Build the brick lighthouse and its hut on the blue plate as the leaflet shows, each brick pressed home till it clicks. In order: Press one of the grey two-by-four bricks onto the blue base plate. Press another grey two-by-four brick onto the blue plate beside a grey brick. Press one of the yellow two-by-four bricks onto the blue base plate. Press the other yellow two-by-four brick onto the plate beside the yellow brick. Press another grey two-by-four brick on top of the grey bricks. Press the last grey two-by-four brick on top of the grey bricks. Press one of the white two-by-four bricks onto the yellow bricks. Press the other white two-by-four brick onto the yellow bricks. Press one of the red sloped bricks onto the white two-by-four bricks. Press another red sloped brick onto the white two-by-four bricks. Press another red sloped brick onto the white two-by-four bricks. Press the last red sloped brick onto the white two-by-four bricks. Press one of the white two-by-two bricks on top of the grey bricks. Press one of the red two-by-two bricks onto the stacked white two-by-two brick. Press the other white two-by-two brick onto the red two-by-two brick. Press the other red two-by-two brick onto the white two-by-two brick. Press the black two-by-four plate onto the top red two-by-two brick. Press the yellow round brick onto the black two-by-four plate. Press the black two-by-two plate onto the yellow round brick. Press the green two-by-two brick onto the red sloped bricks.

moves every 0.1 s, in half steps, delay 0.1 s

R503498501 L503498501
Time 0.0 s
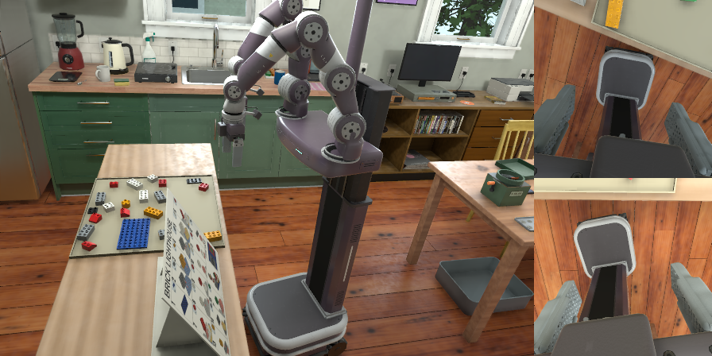C529 R478642595500600500461500592094e518531614 L480642526501600500461500592094e531538532

L487498487500496507500
L463498464498490520500
L449498449496488525500
L445498442496486528500
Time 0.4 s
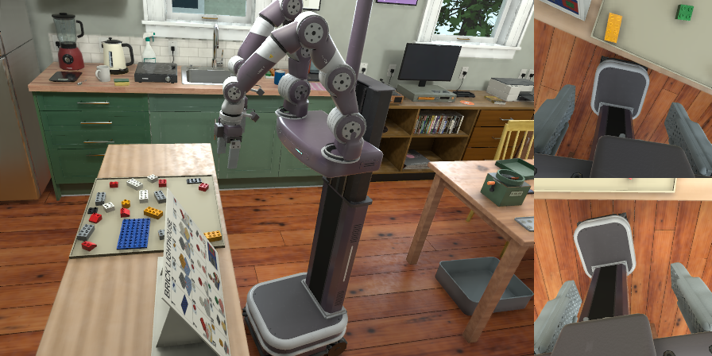C529 R478642595500600500461500592094e518531614 L474642522492600499457498590094e530538530

L459496454497488523500
L482496478497494511500
hold
hold
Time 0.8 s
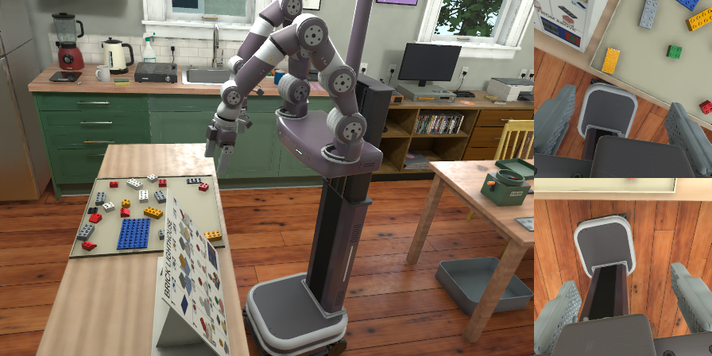C529 R478642595500600500461500592094e518531615 L467642514481598496452494587094e530539527

hold
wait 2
L503498501
hold
hold
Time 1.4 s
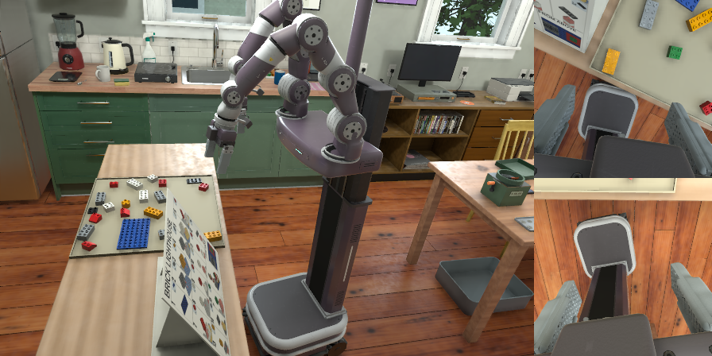C529 R478642595500600500461500592094e518531614 L467642514481598496452494587094e530539527

hold
B500501496
L503498501 B501501489
B501502481
B501503473
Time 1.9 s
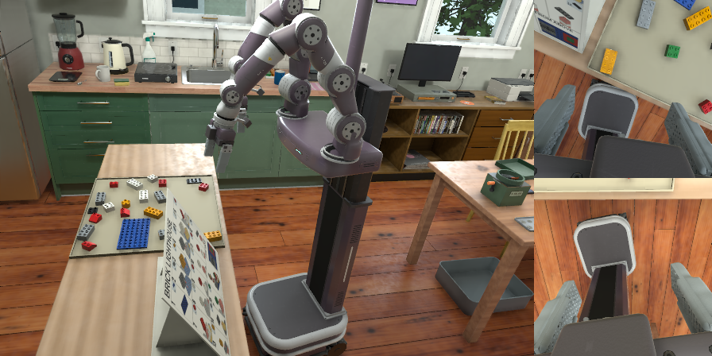C529 R479642596500600500463500593094e519531615 L466642516480598496454494588094e529539527

B501504466
B502505459
B503506453
B503507446
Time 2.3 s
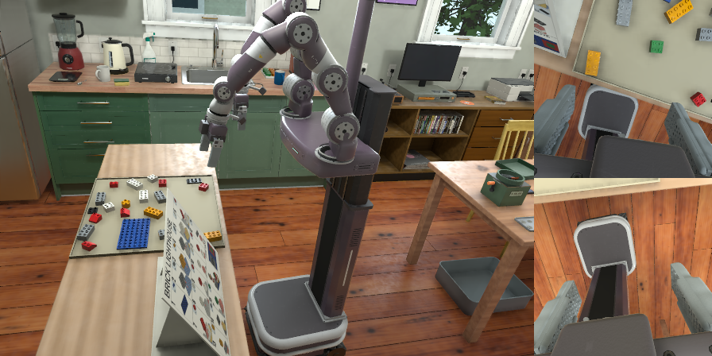C529 R480642603500600500473500596094e522531618 L459642525480598498463494593094e524539529

B503507440
B503508436
B504508430
B504509426
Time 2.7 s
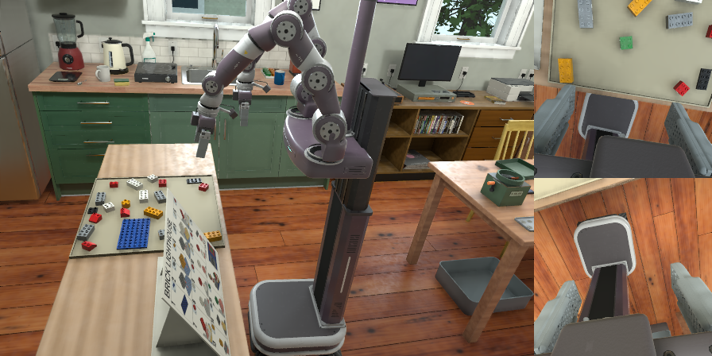C529 R485642615500600500491500600094e528531621 L450642542480598502481494598094e515539534

B504509423
B505510419
B505510417
B505510415
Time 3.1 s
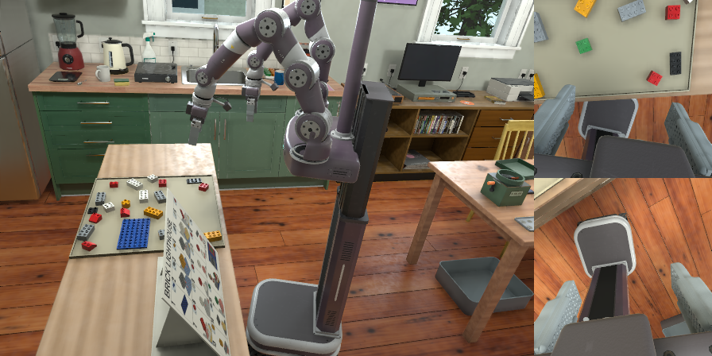C529 R494642628500600500515500599094e537531625 L443642565481598506504494600094e504539543

B505510415
B505510414
B504510414
B504510417
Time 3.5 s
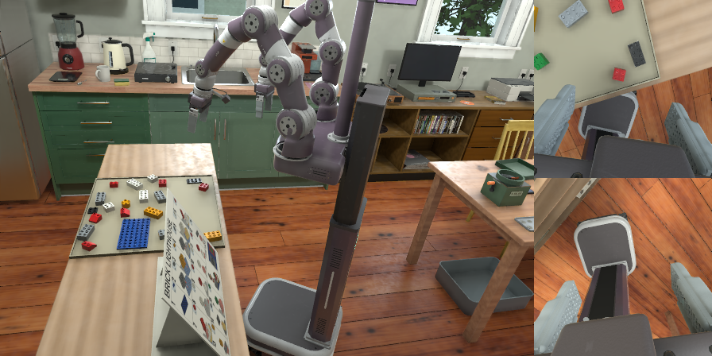C529 R507642640500600500539500592094e547531626 L441642592484598511529494596094e495539555

B505510417
B505509420
B504509424
B504509428
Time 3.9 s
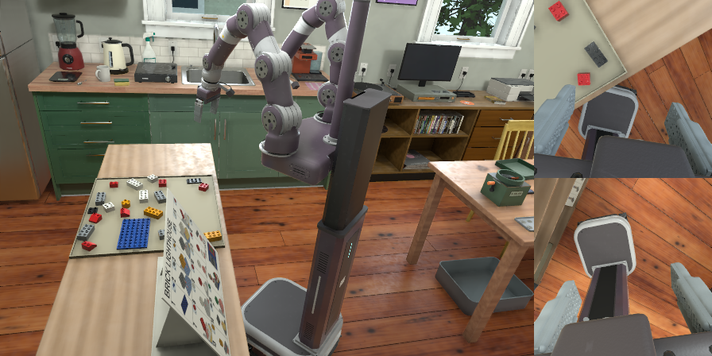C529 R521642648500600500560500580094e558531624 L447642617487598515551494586094e490539568

B504508433
B503507437
B503507443
B502506450
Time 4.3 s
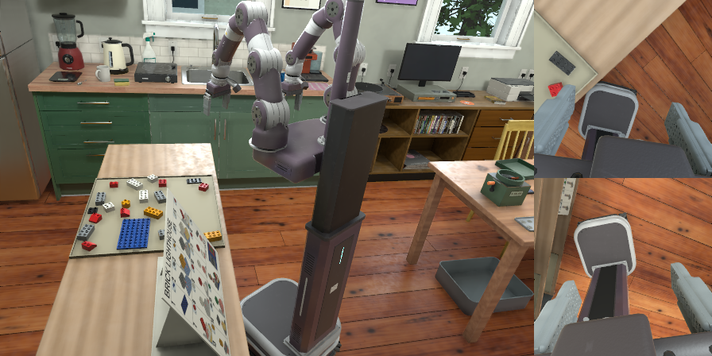C529 R535642652500600500575500567094e566531621 L455642636490598517567494574094e488539580

B502505456
B502505462
B502504469
B501503476
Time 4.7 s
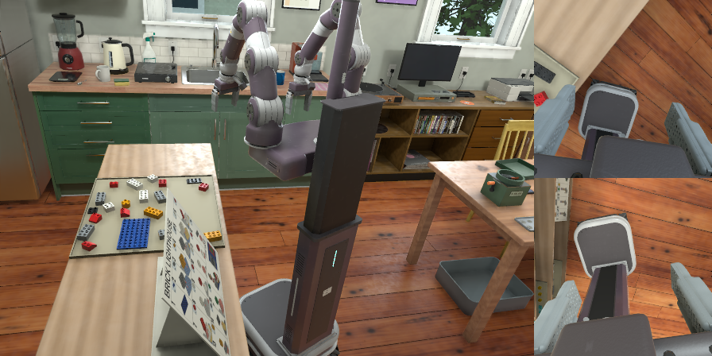C529 R543642653500600500582500557094e571531618 L462642647492598518576494565094e488539588

B501502484
B500501492
hold
hold
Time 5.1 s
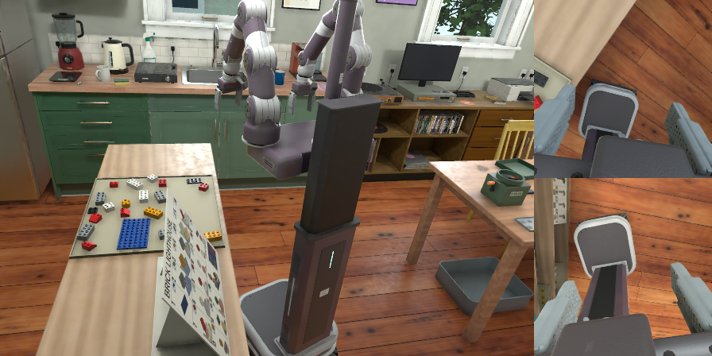C529 R546642653500600500585500553094e572531617 L465642650493598518578494562094e488539591

hold
hold
L497490490
L488484479497496499500
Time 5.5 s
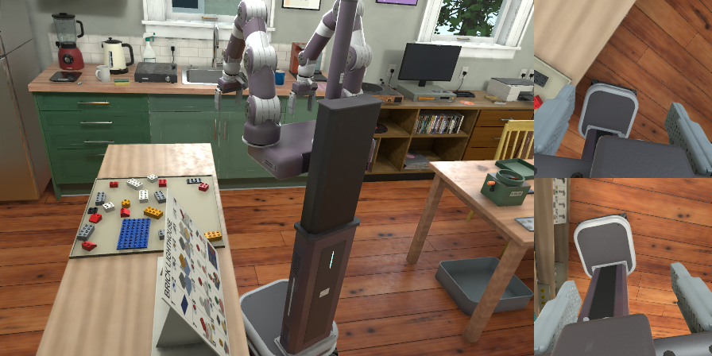C529 R546642653500600500584500554094e572531617 L465642650493598518578494562094e488539591

L473494458497486499500
L458514437496476498500
L447530422498468497500
L441540416498464497485
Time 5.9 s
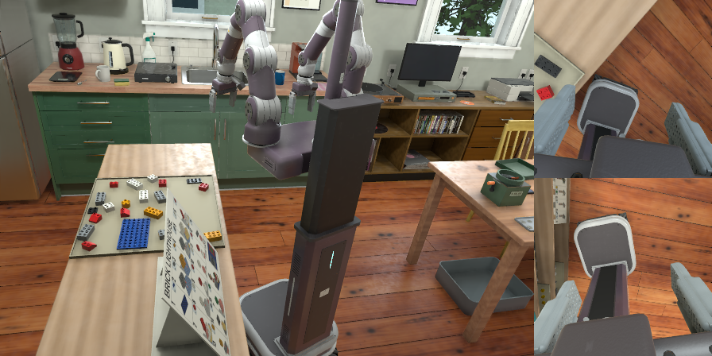C529 R546642653500600500584500554094e572531617 L458642640492598516570494571094e486537587

L439544415496462498500
L441546416495460496500
L441550416495460496500
L441550416496460498500
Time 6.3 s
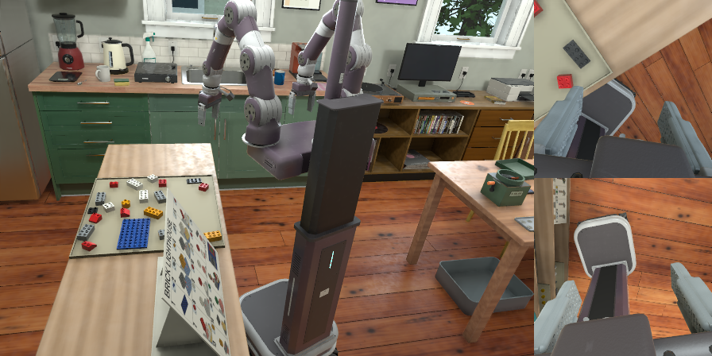C529 R546642653500600500584500554094e572531617 L446652623492599511547494588079e479539584

L444552417496460498500
L445554419495460496500
L445556419495460496500
L443556420496462498500
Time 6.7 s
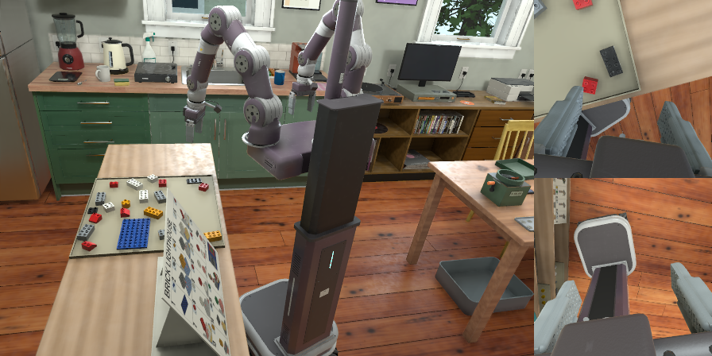C529 R546642653500600500584500554094e572531617 L434664606493600507519495598079e467544582

L444556421496462498500
L447558422496460498500
L447562422496460498500
L446562425498460497500
